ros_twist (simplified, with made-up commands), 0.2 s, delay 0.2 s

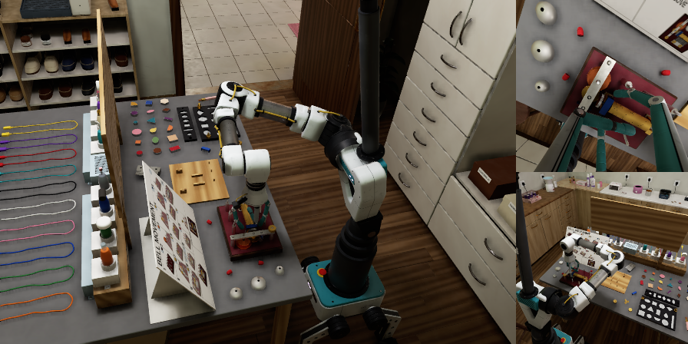R 449 24 66, 0 0 -100, -1 -100 0, 68, tips 0 53 154, 30 15 200, -31 15 200. Base. Camera 758 982 1228, -23 -71 -67, -96 26 6

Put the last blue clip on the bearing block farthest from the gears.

twist: {linear: {x: 0.000, y: -0.011, z: 0.019}, angular: {x: 0.00, y: 0.00, z: 0.00}}
gripper: {position: 0.067}
thumb: {thumb_x: 0.000, thumb_y: 0.000, thumb_z: 0.000}
index: {index_x: 0.000, index_y: 0.000, index_z: 0.000}
middle: {middle_x: 0.004, middle_y: 0.005, middle_z: 0.000}
cmd_vel: {linear: {x: 0.000, y: 0.000}, angular: {z: 0.00}}
